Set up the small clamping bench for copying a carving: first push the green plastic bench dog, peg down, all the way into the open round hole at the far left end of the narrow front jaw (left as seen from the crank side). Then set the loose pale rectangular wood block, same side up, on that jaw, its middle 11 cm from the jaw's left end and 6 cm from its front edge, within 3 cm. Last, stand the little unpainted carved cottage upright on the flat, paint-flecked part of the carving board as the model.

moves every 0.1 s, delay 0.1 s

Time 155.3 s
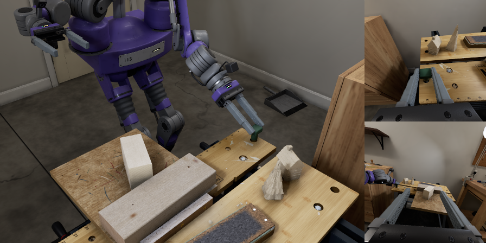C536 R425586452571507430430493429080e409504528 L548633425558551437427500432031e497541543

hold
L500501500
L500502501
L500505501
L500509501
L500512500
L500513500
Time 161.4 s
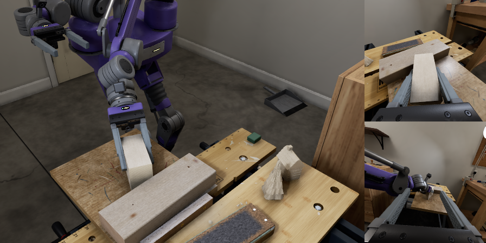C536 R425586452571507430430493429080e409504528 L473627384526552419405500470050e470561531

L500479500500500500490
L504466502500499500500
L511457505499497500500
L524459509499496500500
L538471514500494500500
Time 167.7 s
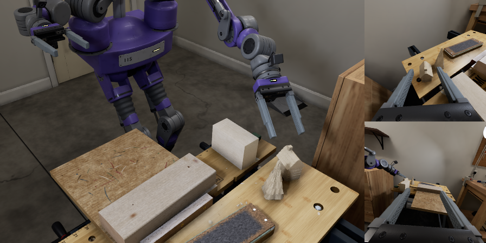C536 R425586452571507430430493429080e409504528 L559620402519552417402500478062e510550543

L502510492
L504521483
L506527477
L506528477
L504523482
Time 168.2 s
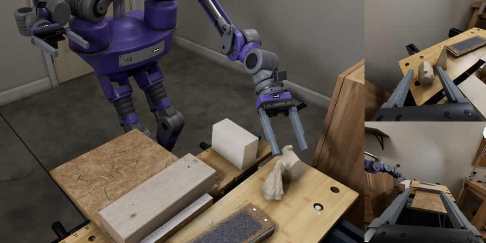C536 R425586452571507430430493429080e409504528 L561629394518552417402500478062e511563538

L503516487499500499500
L502509493
hold
hold
hold
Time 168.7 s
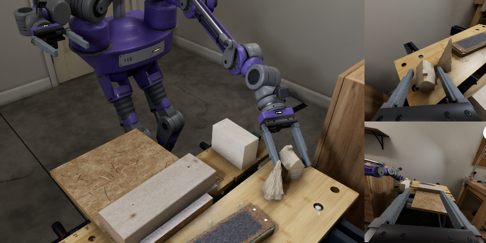C536 R425586452571507430430493429080e409504528 L562635389519551416402500478062e511580535

L500500500500500500460
L500500500500500500460
L500500500500500500460
L500500500500500500460
L500500500500500500460
L500500500500500500490
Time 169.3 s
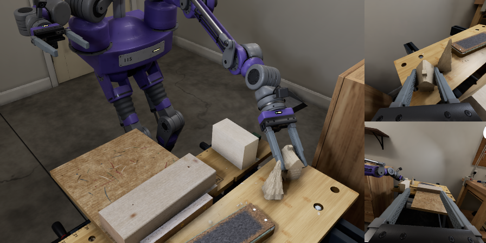C536 R425586452571507430430493429080e409504528 L562635389519551416402500478043e511580535

L500492500500500500490
L500479500500500500490
L498465500
L496455500500501500500
L486454500500502500500
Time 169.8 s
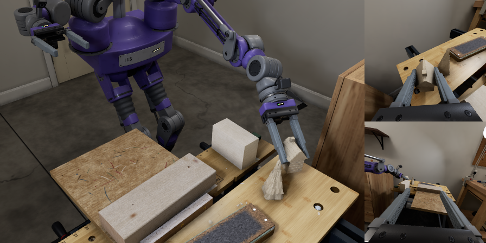C536 R425586452571507430430493429080e409504528 L562624389519551416402500478043e511570536

L471461500500503500500
L458473499500504500500
L450487499500505500500
L446496499500506500500
L445499500500506500500
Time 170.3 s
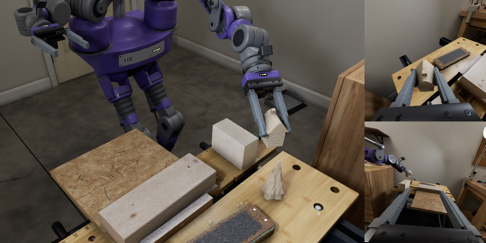C536 R425586452571507430430493429080e409504528 L542609389513551415401500486043e502552539

L445500500500506500500
L445501499500506500500
L445501499500506500500
L445500500500507500500
L444500500500507501500
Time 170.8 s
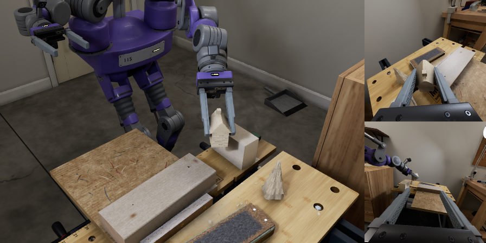C536 R425586452571507430430493429080e409504528 L515609389504551414400501496043e495545540

L444500500501506501500
L445500500501506500500
L446500499500506500500
L446503499500505500500
L447507500500505500500
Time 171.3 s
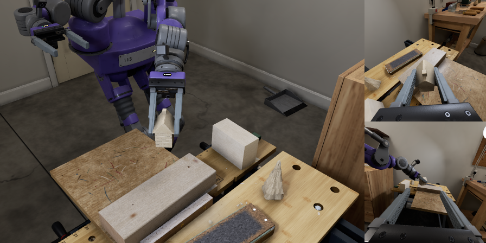C536 R425586452571507430430493429080e409504528 L484609389494551414400500507043e485542540

L455518500500504500500
L467532500500503500500
L480537500
L492533500500501500500
L498522500
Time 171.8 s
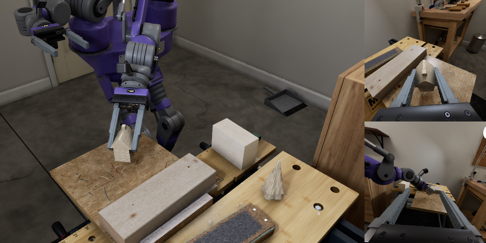C536 R425586452571507430430493429080e409504528 L463623389489551415401500514043e477550535

L501509501
hold
L500500500
hold
L500502500
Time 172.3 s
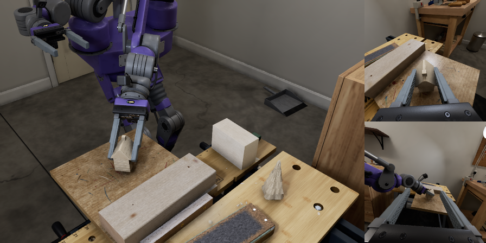C536 R425586452571507430430493429080e409504528 L463627389488551415401500514043e477552535

L500506500
L500509500
L500508500
L500505500
hold
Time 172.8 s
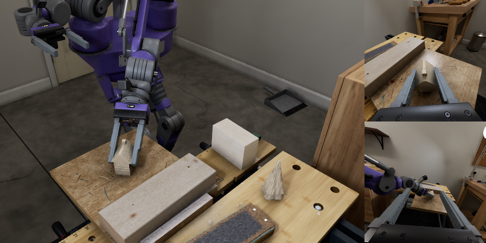C536 R425586452571507430430493429080e409504528 L463630389488551415401500514043e477553534

hold
L500500500500500500500
hold
hold
hold
L500500500500500500537
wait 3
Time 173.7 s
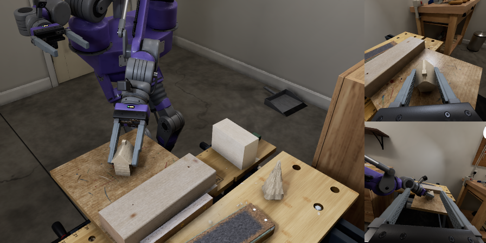C536 R425586452571507430430493429080e409504528 L463630389488551415401501514060e477553534

hold
hold
L500496503
L502487511
L503476519
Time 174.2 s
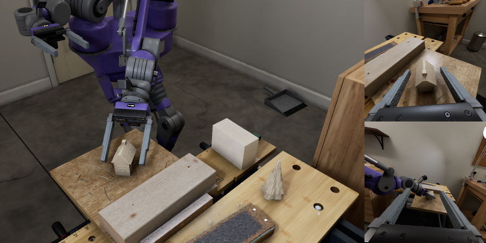C536 R425586452571507430430494429080e409504528 L463628391488551415401501514080e478550535

L504467527
L504462531
L504461531
L503465528
L503473522
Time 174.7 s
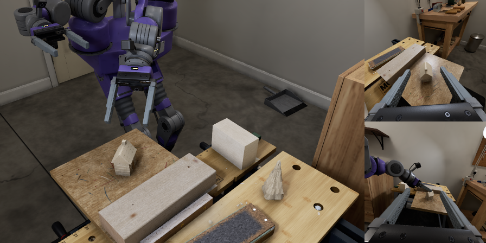C536 R425586452571507430430493429080e409504528 L465610405488551415401501514080e480532546

L502482515
L501492506
L500498501
hold
hold
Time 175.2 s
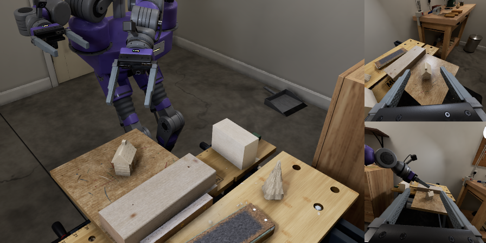C536 R425586452571507430430493429080e409504528 L466603411488551415401501514080e481524554

hold
hold
hold
hold
hold
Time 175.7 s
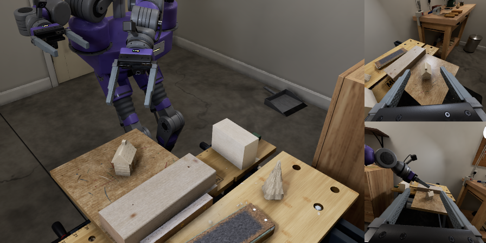C536 R425586452571507430430493429080e409504528 L466603411488551415401501514080e481524554

done
